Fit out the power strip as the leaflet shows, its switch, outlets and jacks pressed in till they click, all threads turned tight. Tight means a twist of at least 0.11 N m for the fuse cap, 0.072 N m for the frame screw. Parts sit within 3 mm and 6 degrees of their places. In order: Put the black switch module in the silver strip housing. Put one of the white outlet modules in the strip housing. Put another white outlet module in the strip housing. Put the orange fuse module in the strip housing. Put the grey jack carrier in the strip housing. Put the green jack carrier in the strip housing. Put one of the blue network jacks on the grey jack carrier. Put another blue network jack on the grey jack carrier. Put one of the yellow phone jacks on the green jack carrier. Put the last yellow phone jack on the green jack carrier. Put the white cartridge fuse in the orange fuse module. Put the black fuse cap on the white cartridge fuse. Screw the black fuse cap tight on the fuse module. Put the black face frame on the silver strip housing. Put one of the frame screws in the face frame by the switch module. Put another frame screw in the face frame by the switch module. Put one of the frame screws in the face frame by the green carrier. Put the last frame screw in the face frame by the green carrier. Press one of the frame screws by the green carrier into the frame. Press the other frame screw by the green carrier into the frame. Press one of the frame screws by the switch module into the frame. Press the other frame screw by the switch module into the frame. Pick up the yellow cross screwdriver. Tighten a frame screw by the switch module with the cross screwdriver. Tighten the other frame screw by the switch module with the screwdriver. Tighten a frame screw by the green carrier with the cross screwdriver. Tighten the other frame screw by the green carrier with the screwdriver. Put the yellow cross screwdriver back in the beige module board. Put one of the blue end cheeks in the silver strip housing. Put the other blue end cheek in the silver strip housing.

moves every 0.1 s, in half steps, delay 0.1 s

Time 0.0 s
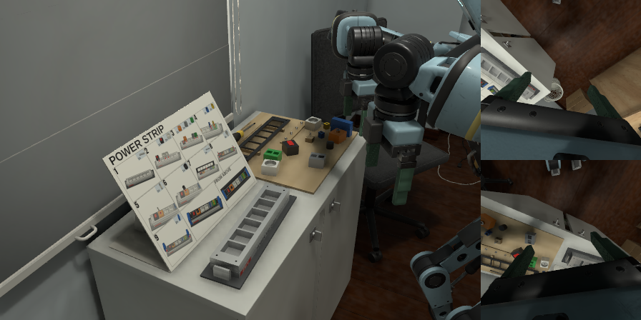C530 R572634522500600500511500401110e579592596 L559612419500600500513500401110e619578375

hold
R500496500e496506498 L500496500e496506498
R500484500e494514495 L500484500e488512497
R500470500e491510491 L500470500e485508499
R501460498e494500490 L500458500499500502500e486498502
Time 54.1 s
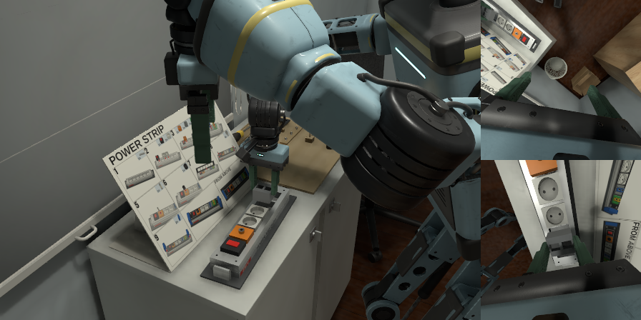C530 R512666496500600499410500544045e533592567 L486577396500600501500501400110e538555351

hold
hold
R499514497501500498500
R499524497503502499500
R501524498
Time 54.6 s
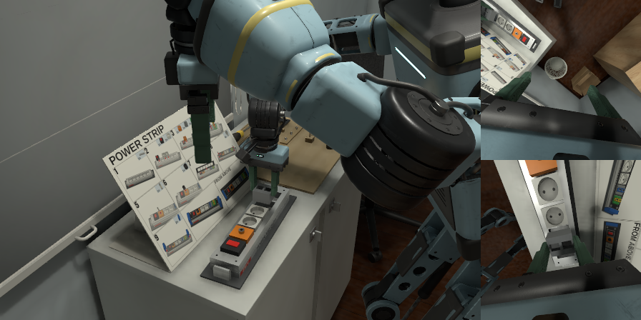C530 R512667495500600500410500544045e533593566 L486577396500600501500501400110e538555351

R501518498500500500500
R500518500
R500520500
R500524500
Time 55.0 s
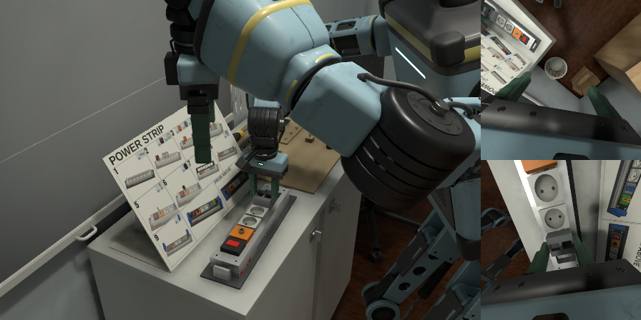C530 R512672495500600500411500545045e533595565 L486577396500600501500501400110e538555351

R500524500
R500514500
R500506500
hold
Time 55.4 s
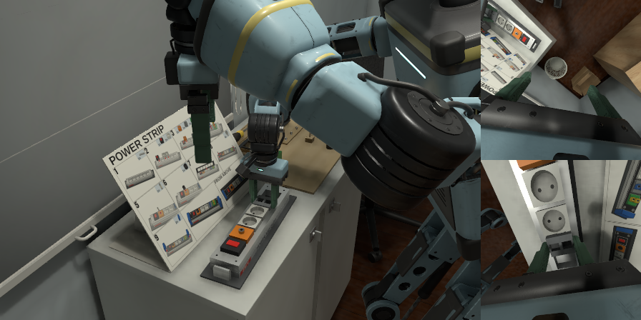C530 R512676495500600500411500545045e534597564 L486577396500600501500501400110e538555351

hold
R500504500
R500502500500500500510
R500502500500500500509
hold
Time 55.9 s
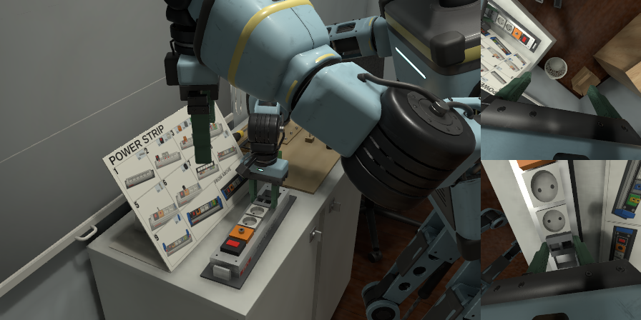C530 R512676495500600500411500545053e534598564 L486577396500600501500501400110e538555351

hold
R502494501
R500476504
R500458513
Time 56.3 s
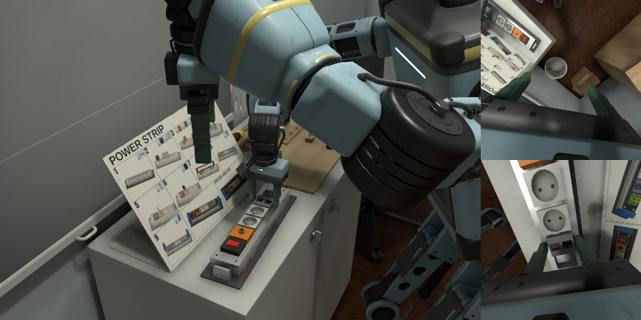C530 R512675495500600500411500545054e534597564 L486577396500600501500501400110e538555351

R507460546
R513474578500500500503
R515488596e552474576
R517496602
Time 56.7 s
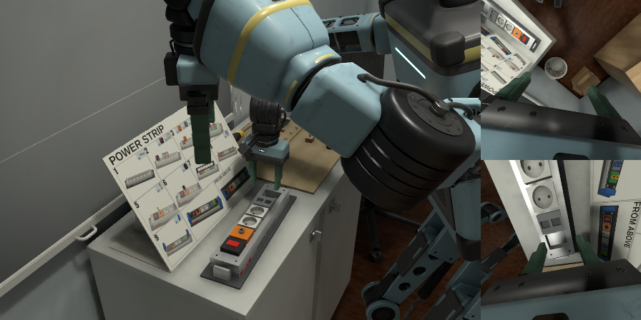C530 R513668507500600500411500545057e538592574 L486577396500600501500501400110e538555350

R516498604
R517498602
R518500600503500499500
R517500602503500499504
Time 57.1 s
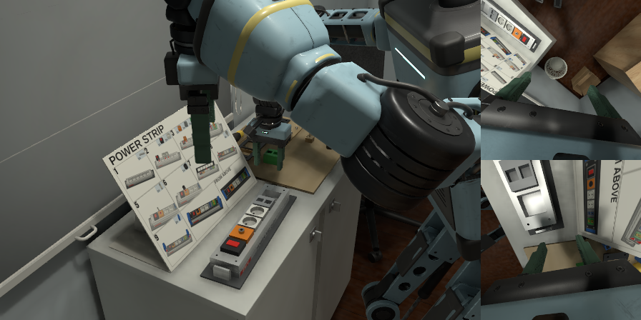C530 R517667530500600500411500545057e553588590 L486577396500600501500501400110e538555351

R517500602
R517498602
R515498596e568476533
R513500587
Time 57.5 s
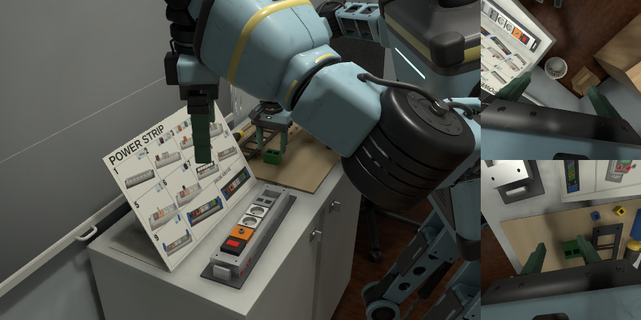C530 R521667552500600500411500545061e570585601 L486577396500600501500501400110e538555351

R510508563
R507514537
R503514517
R499512506
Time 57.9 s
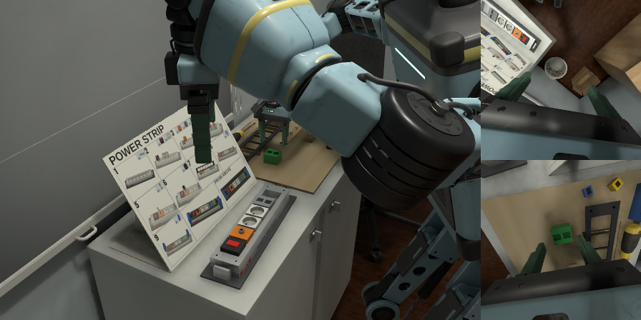C530 R523669564500600500411500545061e579582604 L486577396500600501500501400110e538555351

R500508500
R501504498
hold
hold
R500522500
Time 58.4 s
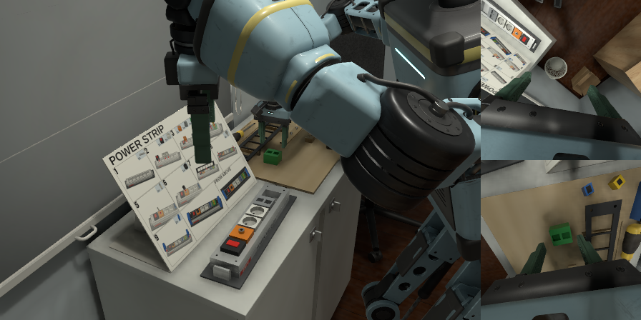C530 R523670564500600500411500545061e579583604 L486577396500600501500501400110e538555351

R498544499
R498546499
R501536498500498500500
R502520501
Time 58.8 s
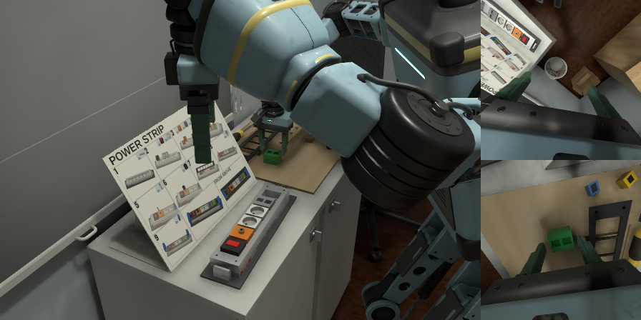C530 R523677564500600500411500545061e576585603 L485577396500600501500501400110e538555351

R500506500
hold
R498500499500500500460
R500500500500500500460
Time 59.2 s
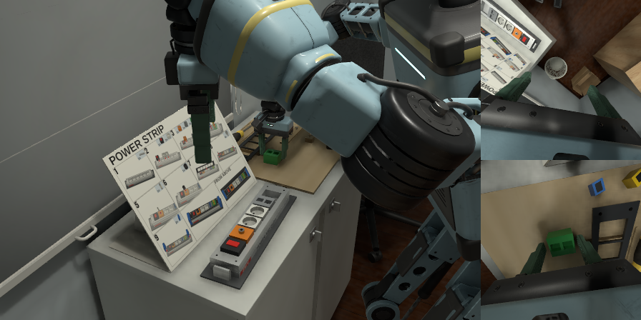C530 R523680564500600501410500544060e575586603 L486577396500600501500501400110e538555351

R500500500500500500460
R500500500500500500490
R500496500500500500490
R500474500500500500490
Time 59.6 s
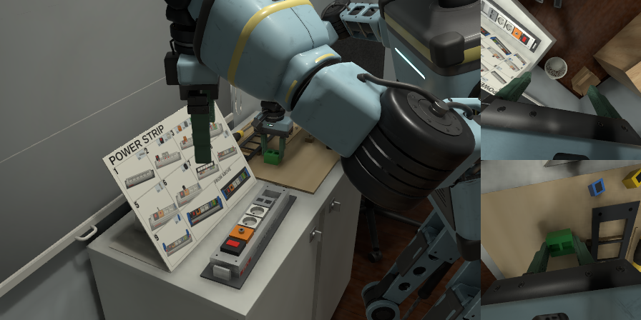C530 R523680564500600500410500544045e575586603 L486577396500600501500501400110e538555351

R499448497
R498426486
R497420470
R493448437
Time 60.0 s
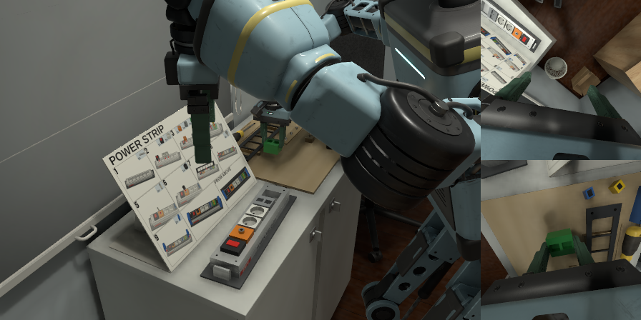C530 R523667562500600500410500544045e578583604 L486577396500600501500501400110e538555351

R490482406e436504476
R488498392e419510465
R488500392e421512462
R491502391497500501500e421514453
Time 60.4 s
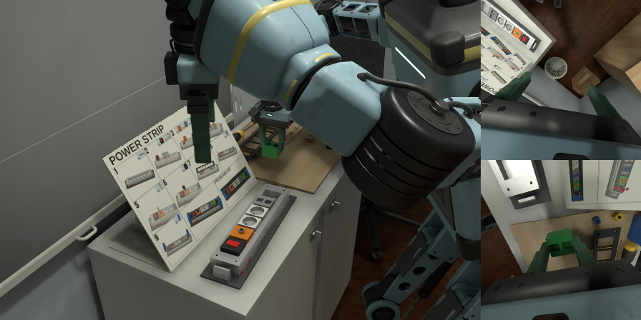C530 R520663542500600501410500544045e567583599 L485577396500600501500501400110e538555351

R490500393e422514446
R490500393
R490502397
R490502415
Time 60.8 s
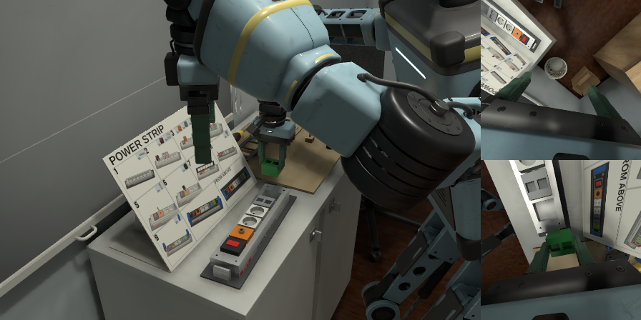C530 R518663518500600500410500544045e549587587 L486577396500600500500500400110e538555351

R494506435
R497512461
R500516482
R500514496
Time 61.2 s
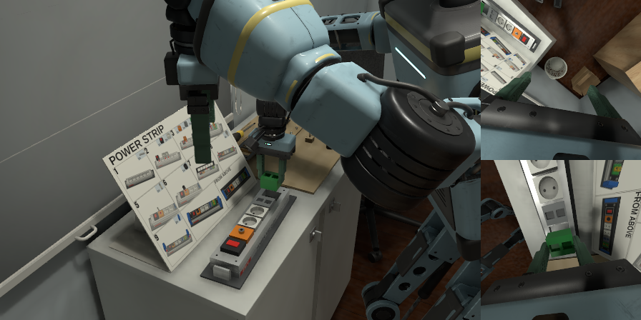C530 R517665506500600500410500544045e540590576 L486577396500600501500501400110e538555351

R498510499
R500506500
hold
hold
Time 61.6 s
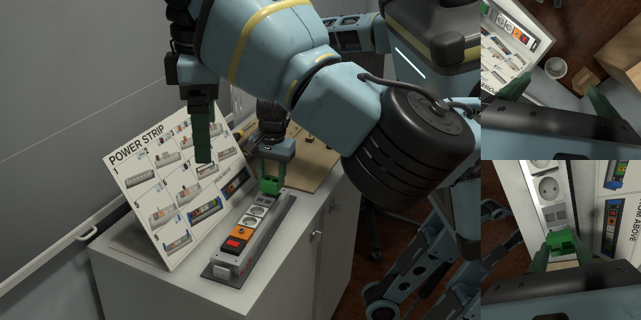C530 R517667506500600500410500544045e539592575 L486577396500600501500501400110e538555351

hold
R498514499
R498526499500502500500
R499524497e496506494
R498518499
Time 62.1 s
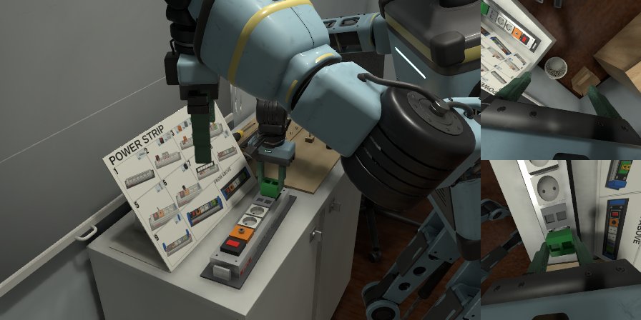C530 R517670505500600500411500545045e540594575 L486577396500600501500501400110e538555351

R500518500
R501522498
R500522500
R500522500
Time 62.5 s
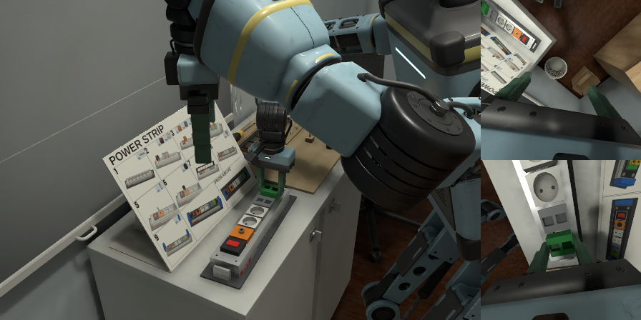C530 R517674505500600500411500545045e539595574 L486577396500600501500501400110e538555351

R500514500
hold
hold
hold
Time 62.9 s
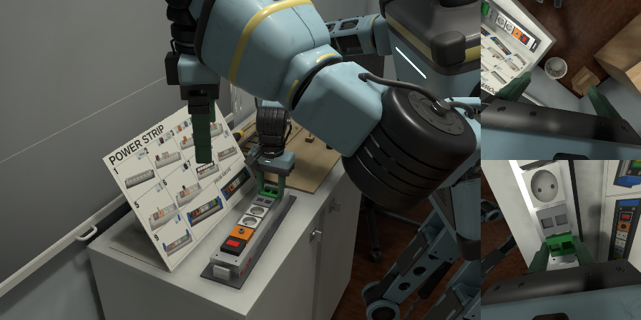C530 R517676505500600500411500545045e539596573 L486577396500600501500501400110e538555351

R500504500
R500502500500500500510
R500502500498500499509
hold
hold
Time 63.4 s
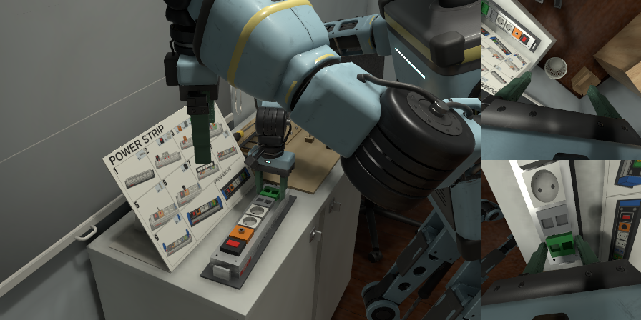C530 R517676505501600500411501545054e539596573 L485577396500600501500501400110e538555351

R500496500
R500476504
R500456513501500503495
R505458545500494504500
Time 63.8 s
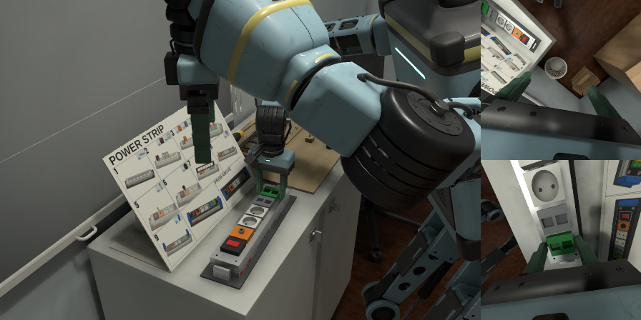C530 R517674506501600500411501545054e540595574 L485577396500600501500501400110e538555351

R510474580497488505495
R509488600496486509500
R506498603496486509496e580472572
R491500600497486507500
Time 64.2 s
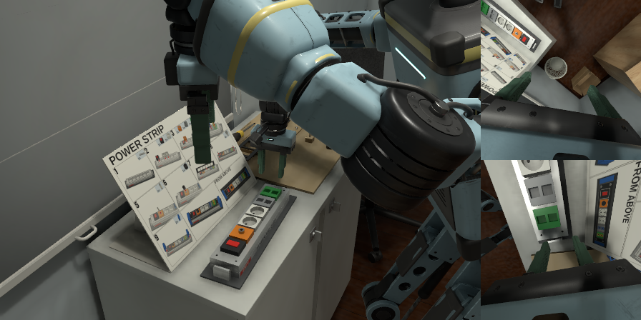C530 R518668521495600498408497538044e551589588 L486577396500600501500501400110e538555351

R474500599499484506495
R458500595501484503500
R446502589500486500496
R439502579500488500500
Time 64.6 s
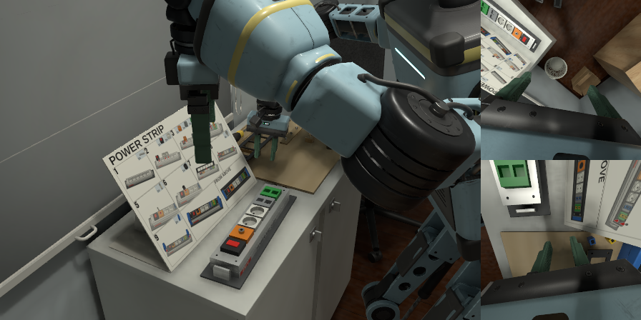C530 R513668542491600495404493527035e565585598 L486577396500600501500501400110e538555350

R443506568500488500500
R459514547500492500500
R479524525502496501500
R493522510502498501500
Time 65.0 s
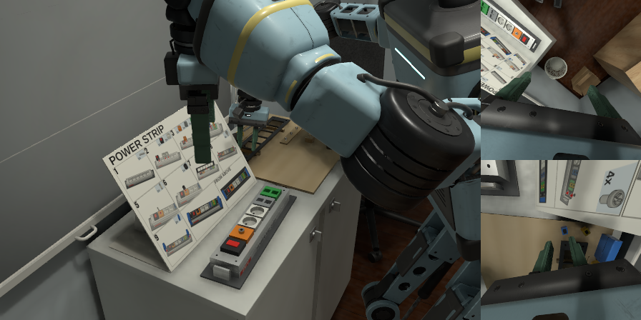C530 R502669557492599494402494520031e565585598 L485577396500600501500501400110e538555351

R499514502
R500508500
R500506500
hold
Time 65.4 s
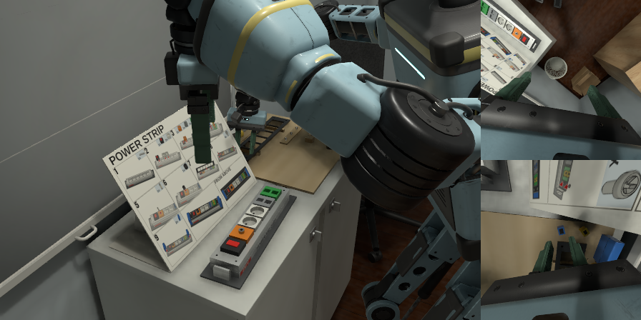C530 R501673558492600494402493519031e564586598 L486577396500600501500501400110e538555351

hold
hold
R495512493
R490524484e476504486
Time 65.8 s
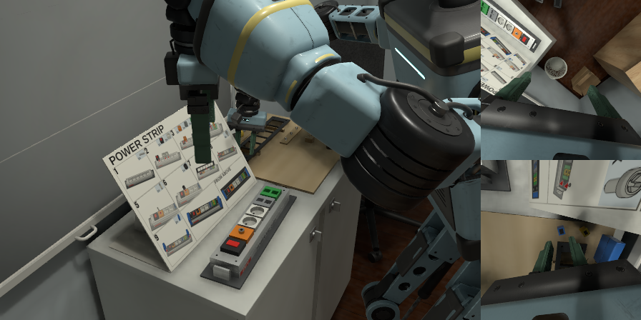C530 R501673558492600495402493519031e564586597 L486577396500600501500501400110e538555351

R488530483e475508483
R490528488
R496528494
R501526498
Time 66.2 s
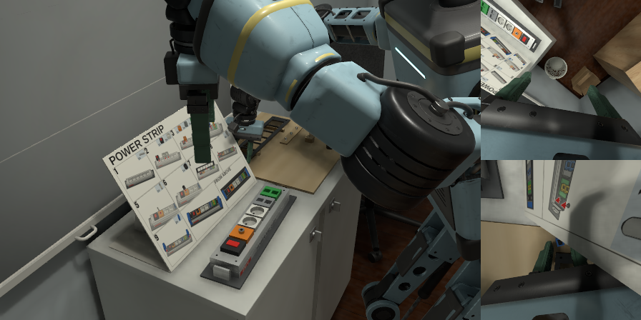C530 R498680555492600495402493519031e559588594 L485577396500600501500501400110e538555351

R500514500
hold
hold
R502500501500500500469
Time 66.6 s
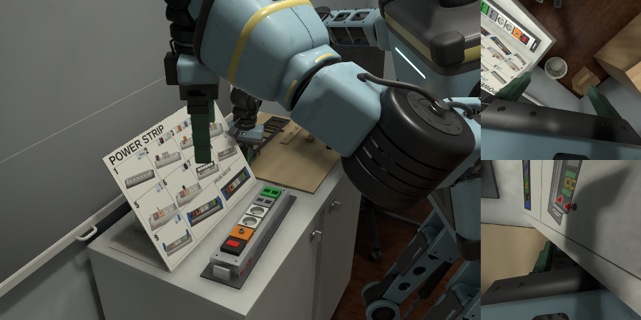C530 R498682555492600495402493519031e559590594 L486577396500600501500501400110e538555351

hold
R500500500
hold
R500496500
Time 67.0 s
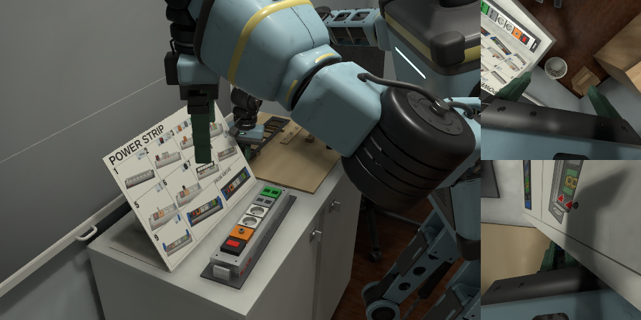C530 R498682555492600495402493519013e559590594 L486577396500600501500501400110e538555351

R503476504
R505454509
R506434514
R511424514501498498500
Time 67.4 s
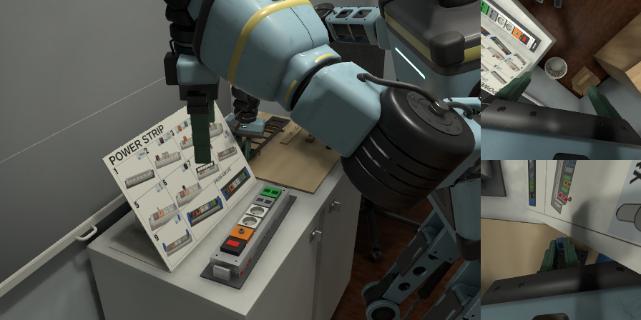C530 R499675556492599495402493519013e561588595 L486577396500600501500501400110e538555351

R519440498500490496500
R524464478499480493500
R528484465500472491500
R531496455498468490500
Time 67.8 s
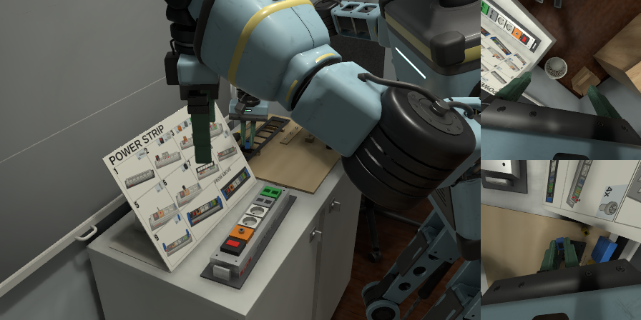C530 R504664554496600494400496508013e565583598 L486577396500600501500501400110e538555351

R525500448499466493500e477496489
R515500445499466497500
R506498441500464500500
R503498439500464500500
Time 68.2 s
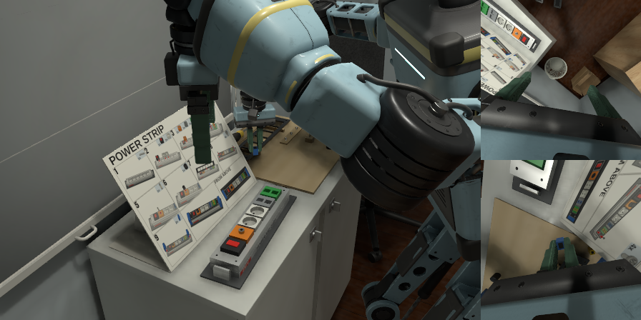C530 R508664543501600493402500483013e561583596 L486577396500600501500501400110e538555351

R502500436500464500500
R501500438500466500500
R501500438500466500500
R502500436500464500500
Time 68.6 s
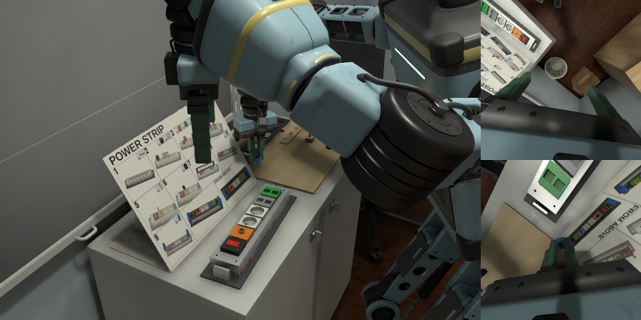C530 R509664529503600494410500457013e553584590 L486577396500600501500501400110e538555351

R502500436498464499500
R501498438498466499500e459498460
R500498440500466500500
R500500440500466500500
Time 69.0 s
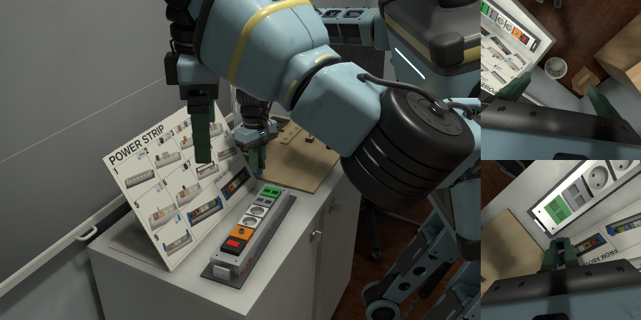C530 R509663515505600495425500434013e544585582 L486577396500600501500501400110e538555351

R501500438500466500500
R501500438500464500500
R500502445500466500500
R500506453500470500500
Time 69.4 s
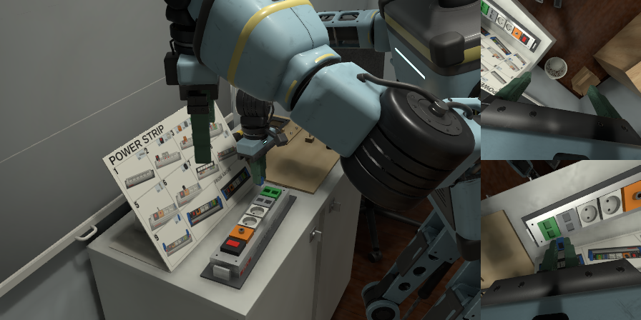C530 R509664502506600496446500416013e536586572 L486577396500600501500501400110e538555351

R501510470499482502500
R501514485
R500512496
R501508498500500500500
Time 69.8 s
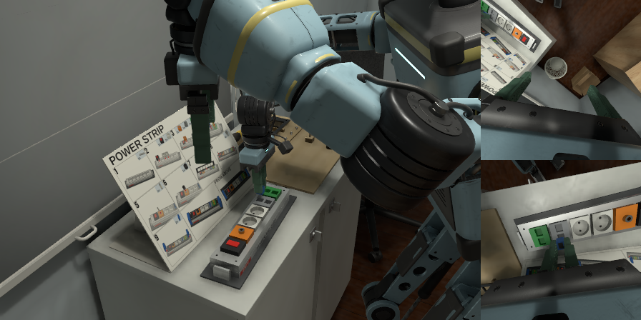C530 R509666496506600497455500411013e532587566 L486577396500600501500501400110e538555351

hold
R500502500
hold
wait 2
R500512500
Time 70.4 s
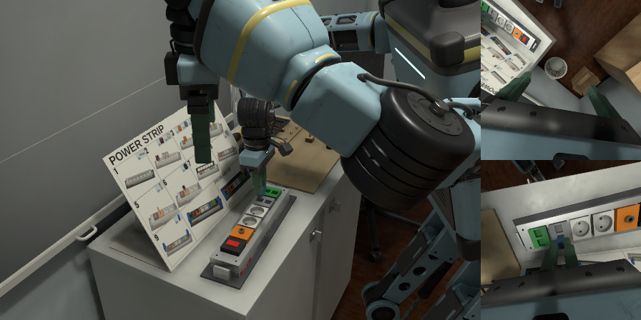C530 R509667496506600497455500411013e532588566 L486577396500600501500501400110e538555351

R500522500
R500522500
R498516499
R500510500
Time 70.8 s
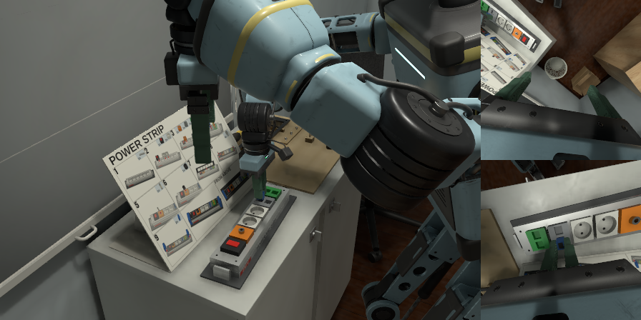C530 R509670496506600497455500411013e532590565 L486577396500600501500501400110e538555351

hold
hold
hold
R500508500
R500514500
